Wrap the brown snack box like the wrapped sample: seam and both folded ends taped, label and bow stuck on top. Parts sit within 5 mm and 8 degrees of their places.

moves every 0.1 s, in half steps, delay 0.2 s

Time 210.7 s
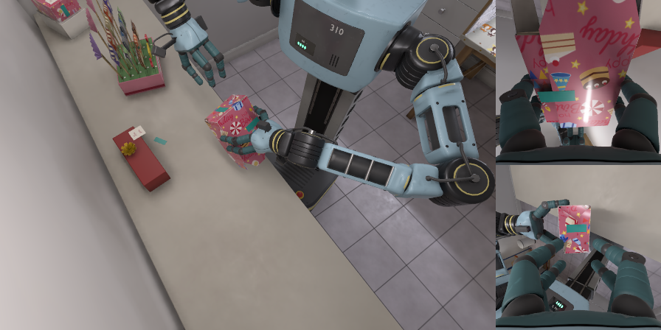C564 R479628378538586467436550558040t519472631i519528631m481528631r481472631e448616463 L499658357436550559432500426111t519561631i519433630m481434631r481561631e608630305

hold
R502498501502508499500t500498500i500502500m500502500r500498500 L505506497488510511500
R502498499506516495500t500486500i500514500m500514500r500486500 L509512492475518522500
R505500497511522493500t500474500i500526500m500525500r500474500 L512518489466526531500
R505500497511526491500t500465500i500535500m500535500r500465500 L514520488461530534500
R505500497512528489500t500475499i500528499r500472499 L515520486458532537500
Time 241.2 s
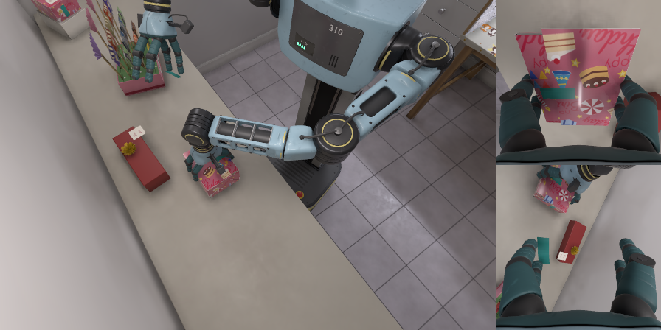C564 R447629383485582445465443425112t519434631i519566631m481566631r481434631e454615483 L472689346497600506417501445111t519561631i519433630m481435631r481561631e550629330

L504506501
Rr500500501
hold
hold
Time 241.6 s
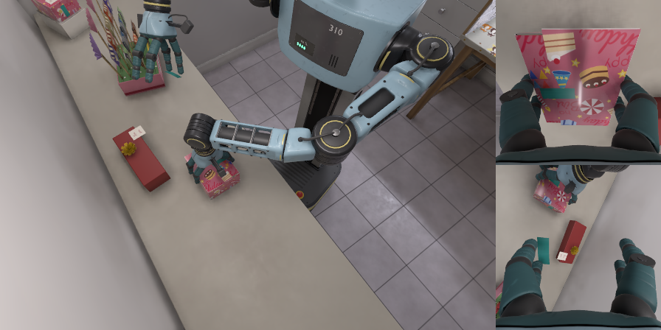C564 R447629383485582445465443425112t519434631i519566631m481566631r481434631e454615483 L472693347497600506417501445111t519561631i519433630m481434631r481561631e550630331

Rr500501500 L504500501t499482503i500528506m500528505r500477503
Lt500494502i500509503m500509503r500492502
Lt500501500i500499500m500499500r500501500
Lt500503500i500497499m500497499r500503500
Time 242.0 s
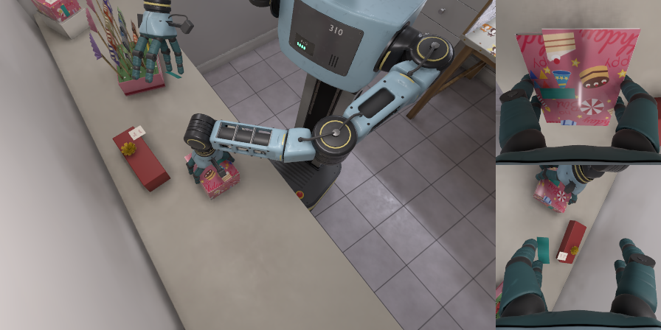C564 R447629383485582445465443425112t519434631i519566631m481566631r481434632e454615483 L472693346497600507417501445111t519561631i519433630m481434631r481561630e550631331

Lt500504500i500496498m500496498r500505500
Lt500513495i500489493m500489493r500513495
Lt499513494i500490493
L502498499t499508496i500497497m500496497r500507496
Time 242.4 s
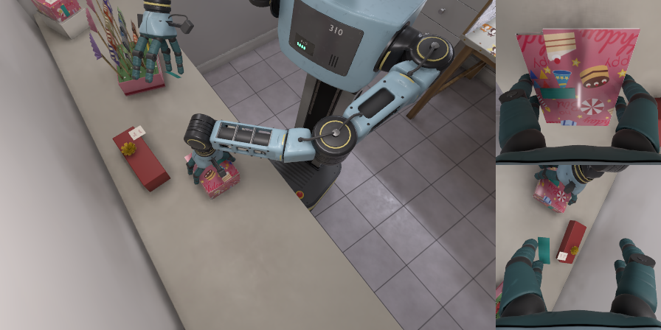C564 R447629383485582445465443425112t519434631i519566631m481566631r481434631e454615483 L472693347497600507417501445112t519565630i519430629m481431630r481565630e550631331

L502496499t499501499i500502501m500501501r500502499
L502486499t500498501m500503502
Rr500499499 L504470501i500503502r500499501
L504446501
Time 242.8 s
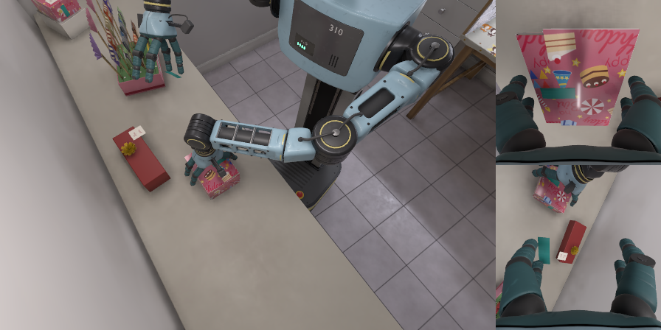C564 R447629383485582445465443425112t519434631i519566631m481566631r481434631e454615483 L472693346497600506417501445112t518576625i519423624m481424625r481575626e550630331

L504432501
L502442501
L502466499
hold
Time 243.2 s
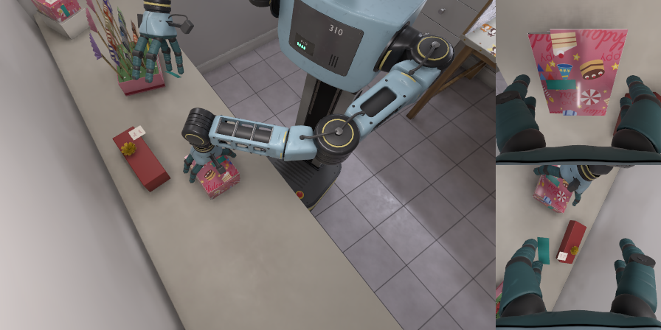C564 R447629383485582445465443425112t519434631i519566631m481566631r481434631e454615483 L472686347497600506417501445112t519574626i519426626m481425626r481574627e550627330

hold
L504498501
Rr500500501
hold
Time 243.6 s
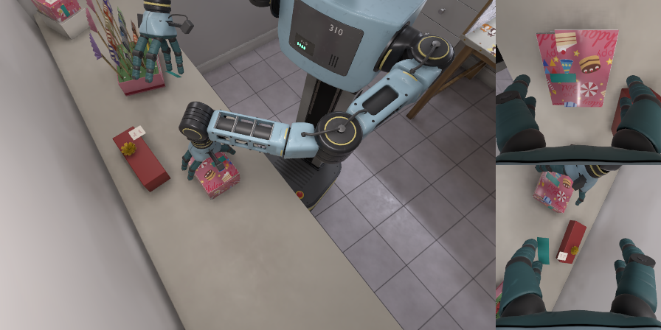C564 R447629383485582445465443425112t519434631i519566631m481566631r481434630e454615483 L472682346497600506417501445112t519574626i519426626m481425626r481574627e550626329

hold
Lt500498502i500502502m500503502r500498501
Rr500501500 Lt500495503i500505503m500506503r500495503
Lt500493504i500507504m500507504r500493504
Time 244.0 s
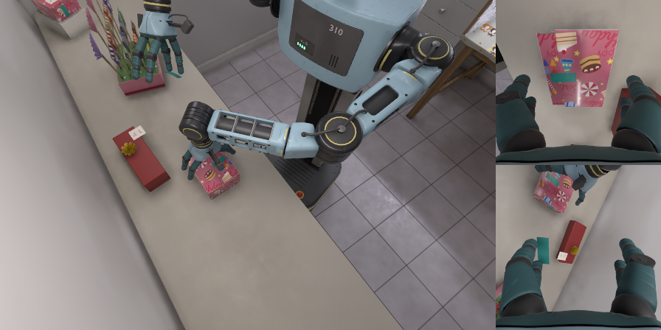C564 R447629383485582445465443425112t519434631i519566631m481566631r481433631e454615483 L472682347497600506417501445112t519574626i519426626m481425626r481574627e550625329

Li500507504m500506504r500493504
Lt500496502r500496502
hold
hold
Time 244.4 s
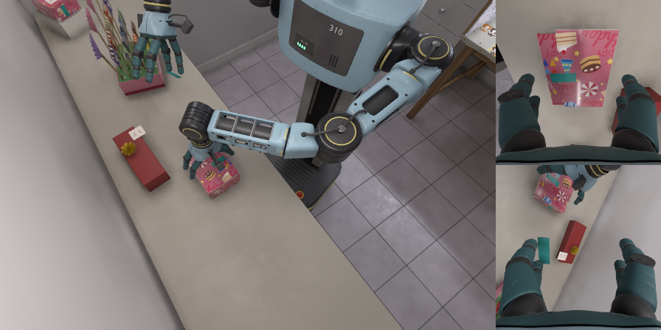C564 R447629383485582445465443425112t519434631i519566631m481566631r481434631e454615483 L472682347497600506417501445112t519568630i519432630m481432630r481568630e550626329

Lm500501500
R511504499 L504494499501496502500t500488500i500512500m500513500r500488500
R521516500 L505482497509492505500
R533528501 L507472496514486508500t500488500r500488500
R540536499 L510466495518484510500t500489500i500510499m500510499r500489500
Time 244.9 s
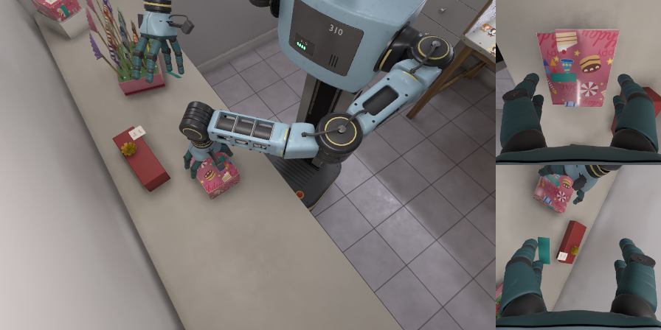C564 R447629383485582445465443425112t519434631i519566631m481566631r481434631e454615483 L472682346496600507417501444105t519560631i519439632m481439632r481561631e550626329

R544540499 L515466492522482511500t500488500i500510500m500510500r500489500
R547542497r500499499 L519466491524480511500t500488500i500511500m500511500r500489500
R550546494 L522466488526478510500t500489500i500511500m500511500r500489500
R553548491 L527466485528478510500t500488500i500511500m500511500r500489500
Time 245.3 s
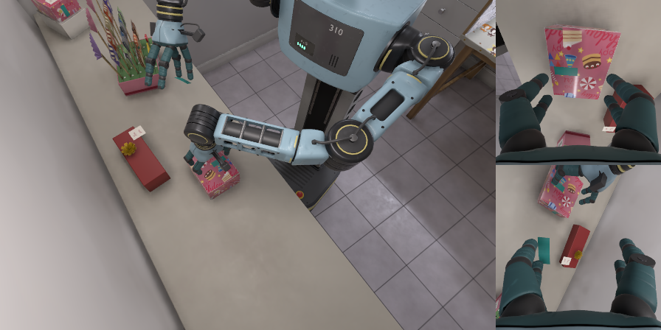C564 R453635383485582445465443425112t519434631i519566631m481566631r481434631e455615484 L474677346490598516422503437078t519546631i519451631m481452631r481548631e554626325

R556552486 L533466481531476509500t500488500i500511500m500511500r500489500
R559552478 L538470478533476510500t500488500i500511500m500511500r500489500
R562550468e477514458 L543472475535474508500t500488500i500512500m500512500r500488500
R563548458r500500501 L548474473537474509500t500488500i500512500m500512500r500488500
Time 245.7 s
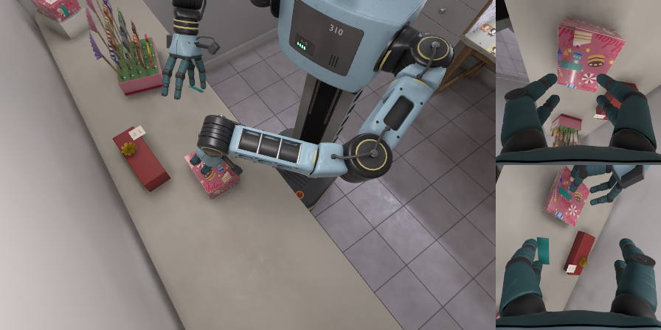C564 R461643381485582445465443425112t519434631i519566631m481566631r481434630e455617484 L477671344481594530431509428052t519532631i519464631m481464631r481536631e562628318

R562540446 L548476471539474508500t500488500i500513500m500513500r500487500
R561532435 L553478470542474506500t500494500i500513500m500513500r500487500
R558520425 L553480470544474505500t500498499i500506499m500506499r500498499
R555510420 L553480468544476505500t500490496i500514495m500514495r500486495
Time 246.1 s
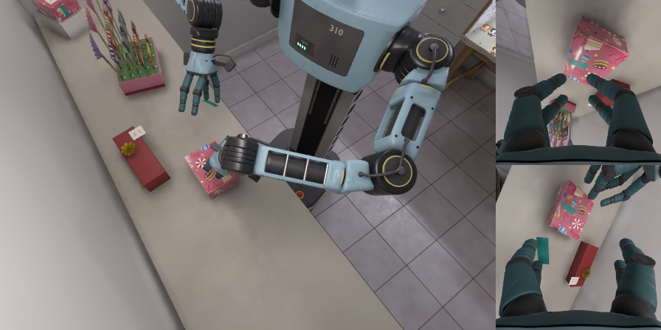C564 R471651374485582445465443425112t519434631i519566631m481566631r481433631e451619475 L484667339471585545442522422024t519517631i519477632m481477632r481522632e574632312

R552502417r500501500 L553482468545476503500t500498500i500504500m500504500r500496500
R548494416 L553482470545478503500t500490497i500516494m500516494r500483494
R544488417 L552484472546480501500t500483492i500527485m500527485r500472485
R539482420 L550486473546482501500t500503501i500497501m500497501r500502501
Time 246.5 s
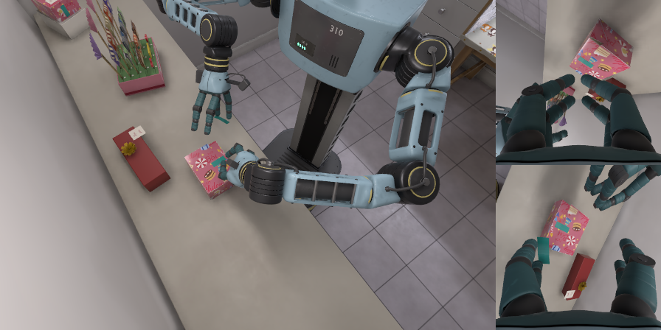C564 R479653360485582445465444425112t519434631i519566631m481566631r481434631e447624456 L492664335462571559452540422008t519512630i519488630m481488630r481513630e587637308

R537482424 L547486474542484500500i500491504r500508504
R534480429 L544486478540486499500i500490504m500491504r500509504
R532480434 L542486479538488499500
R530478440 L537486480536490498500i500498501m500498501r500502501
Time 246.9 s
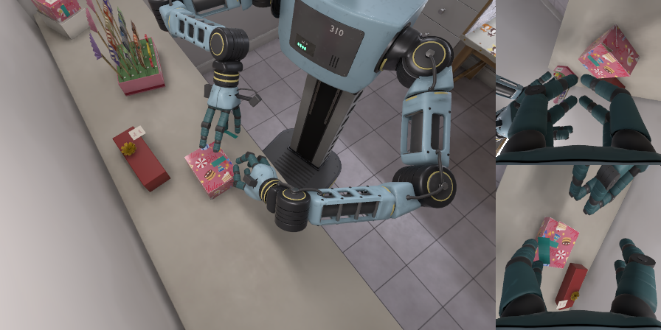C564 R485651347485582445465444425112t519434631i519566631m481566631r481434631e448624438 L500661330455554571460559429006t519512630i519490629m481489629r481510630e598641308

R527480443 L535486481534492498500
R524480447 L532486484532492499500
R523480451 L529486486532494499500
R522482454r500499499 L529486488530494498500
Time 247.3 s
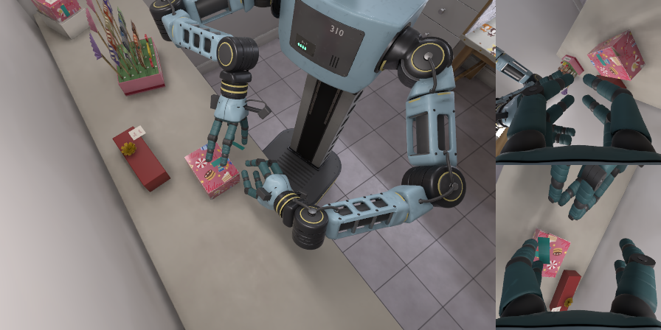C564 R490648336485582445465444425112t519434631i519566631m481566631r481434631e452622425 L506658326451540577465572440012t519514631i519486631m481486631r481514631e605643309

R519484464 L521490492523496499500
R513490479 L510494501
Rr500499500 L498500512506500500500
L492502519
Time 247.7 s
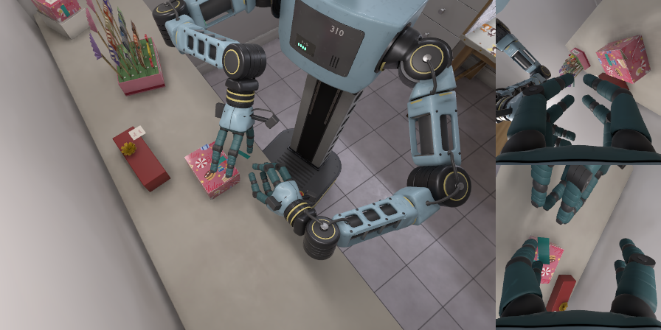C564 R494645328485582445465444425112t519434631i519566631m481566631r481434631e456620417 L510656324448528581467581451012t519514631i519486631m481486631r481514631e609645310

L490504520
L490504520
Rr500501500 L491504516
hold
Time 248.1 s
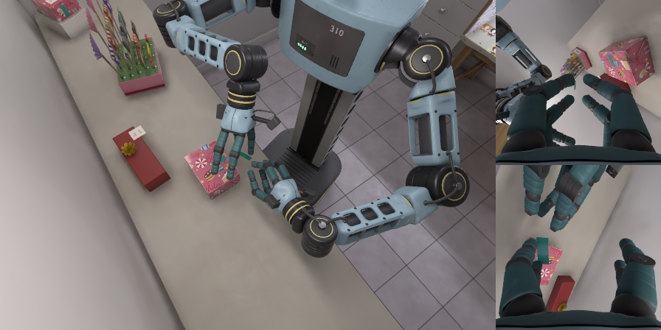C564 R494645328485582445465443425112t519434631i519566631m481566631r481433631e457620416 L509657326448527581467582453012t519514631i519486631m481486631r481514631e609646310

hold
hold
Rr500500501
hold
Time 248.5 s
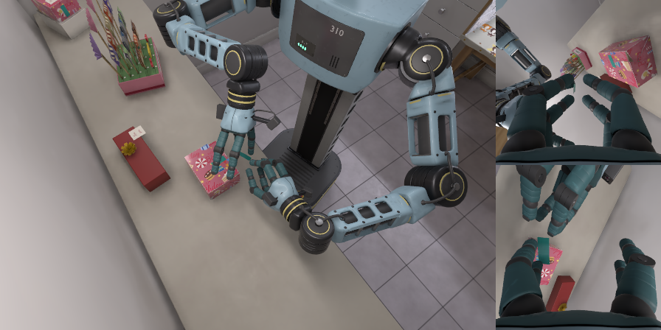C564 R494645328485582445465443425112t519434631i519566631m481566631r481434631e457620416 L508657328448527581467582453012t519514631i519486631m481486631r481514631e608646310

hold
hold
Rr500501500
R497498503 L499498504
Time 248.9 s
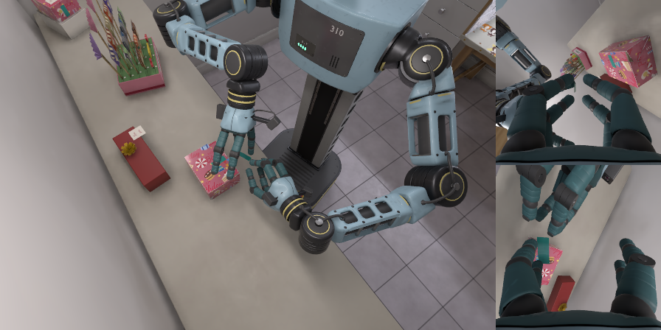C564 R494645328485582445465443425112t519434631i519566631m481566631r481434632e456620416 L508657328448527581467582453012t519514631i519486631m481486631r481514631e608646310

L498498506
hold
R499500504
Rr500499499
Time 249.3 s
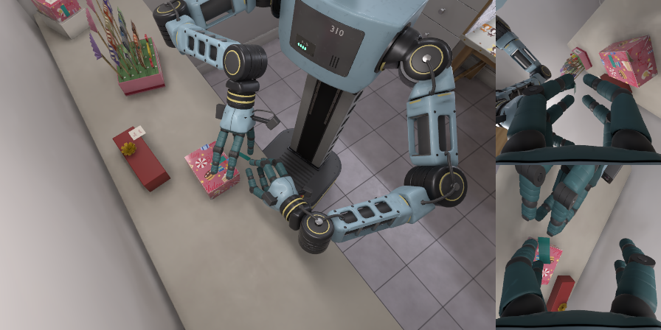C564 R494645328485582445465443425112t519434631i519566631m481566631r481435632e456620416 L508657328448527581467582453012t519514631i519486631m481486631r481514631e608646310

hold
hold
hold
hold
L494500513495500503500
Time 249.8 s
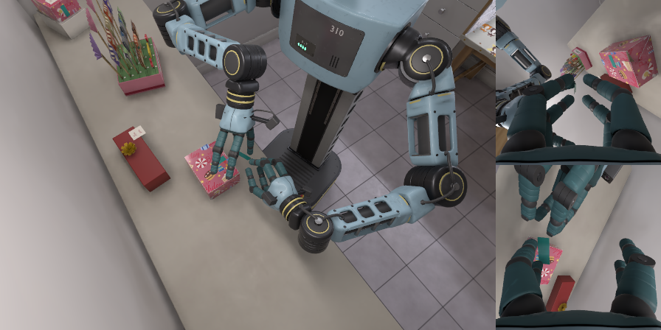C564 R493645328485582445465443425112t519434631i519566631m481566631r481434631e456620416 L508657328448527581467582453012t519514631i519486631m481486631r481514631e608646311

L490502520493500504500
L487502523493500504500
L488504519495500503500
L490504518
L494502515
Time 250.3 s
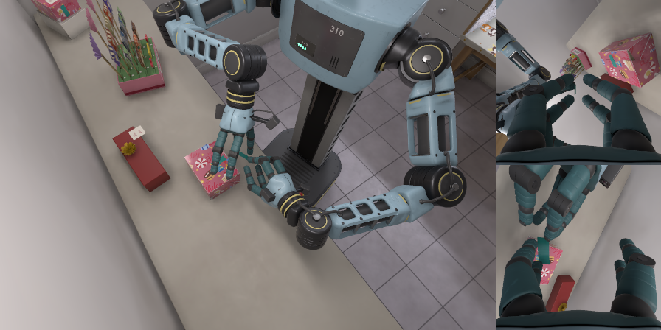C564 R493645328485582445465443425112t519434631i519566631m481566631r481434631e456620416 L507658330448528581466580450012t519514631i519486631m481486631r481514631e608646311

L495502511
hold
Rr500500501
hold
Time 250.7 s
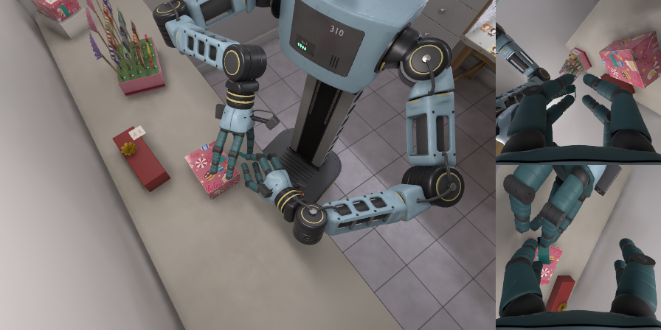C564 R493645328485582445465443425112t519434631i519566631m481566631r481434631e456620416 L505658332448528580466579450012t519514631i519486631m481486631r481514631e607647311

L501498502
hold
hold
L501500504
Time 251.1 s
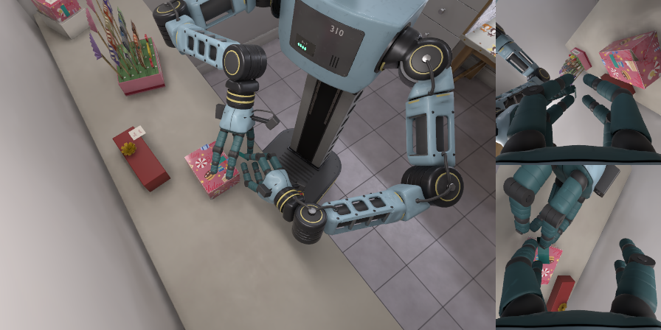C564 R493645328485582445465443425112t519434631i519566631m481566631r481434631e456620416 L505658332448528580466579450012t519514631i519486631m481486631r481514631e607647311

L500502506
hold
Rr500500499
hold
hold
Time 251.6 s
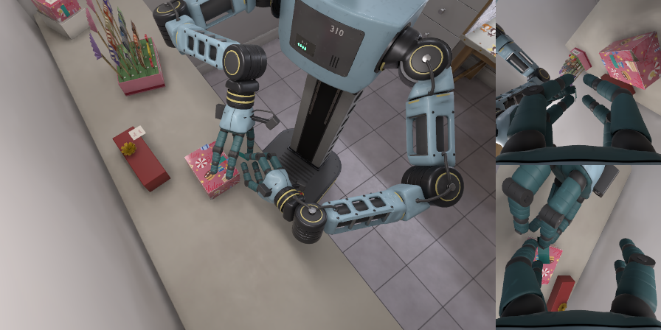C564 R493645328485582445465443425112t519434631i519566631m481566631r481434632e456620416 L505659333448528580466579450012t519514631i519486631m481486631r481514631e607647311

hold
hold
Lt500498500i500502500m500502500r500497500
Lt500499500i500503499m500503499r500496499
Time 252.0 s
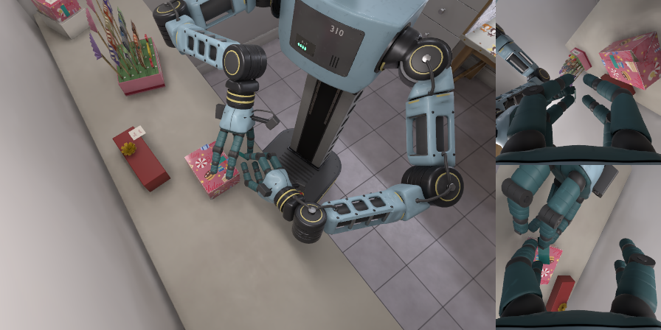C564 R493645328485582445465443425112t519434631i519566631m481566631r481434631e456620416 L505659333448528580466579450012t519514631i519486631m481486631r481514631e607647311

Li500501500m500501500r500498500
Lt500499500i500502499m500502499r500497499
Li500500501m500500501r500499500
Li500502499m500502499r500497499
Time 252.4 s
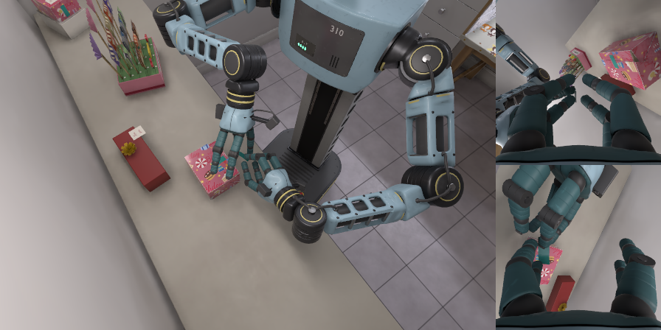C564 R493645328485582445465443425112t519434631i519566631m481566631r481434631e456620416 L505659333448528580466579450009t519513631i519488631m481488631r481511631e607647311

Lt500496499i500507498m500507498r500493498
Rr500501501 Lt500501500i500501500m500501500r500500501
Lt500497499i500504499m500504499r500496499
Lt500496499i500505498m500505498r500495498
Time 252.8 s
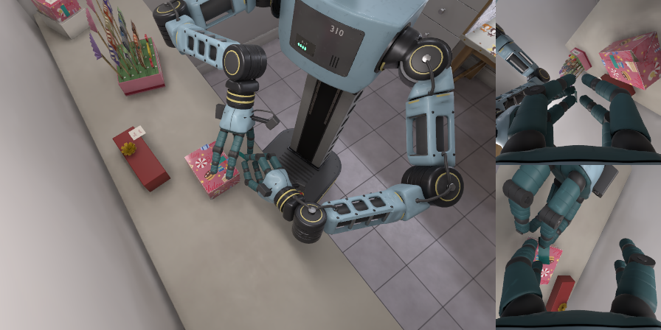C564 R493645328485582445465443425112t519434631i519566631m481566631r481434631e456620416 L505659333448528580466579450006t519512631i519490630m481490630r481509630e607647311

Lt500496499i500504499r500495498
Lt500497499i500504499r500495498
Li500503499
Rr500499500 Lt500498499m500505498r500494497
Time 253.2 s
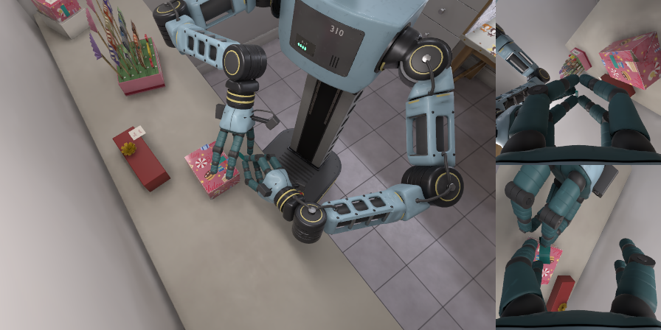C564 R493645328485582445465443425112t519434631i519566631m481566631r481435632e456620416 L505659333448528580466579450000t519508630i519494629m481492630r481506630e607647311

Lt500499500i500501500m500502500r500498499
Lt500500501i500500501
Rr500500499 Lt500500501i500501500
Lt500498499i500503498m500505498r500495498
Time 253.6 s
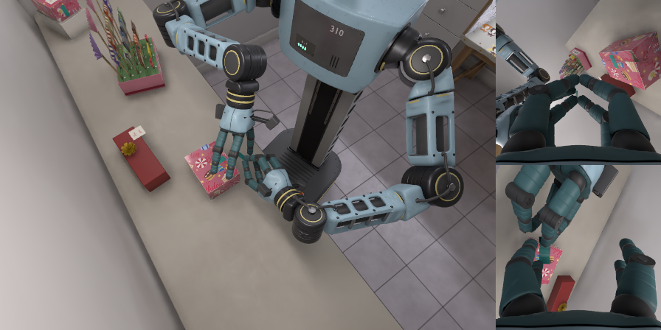C564 R493645328485582445465443425112t519434631i519566631m481566631r481434632e456620416 L505659333448528580466579450000t519508630i519494629m481492630r481506630e607647311

Li500504498m500506498
Lt500496498i500505498m500507498r500493498
Lt500499500i500501500m500503499r500497499
hold
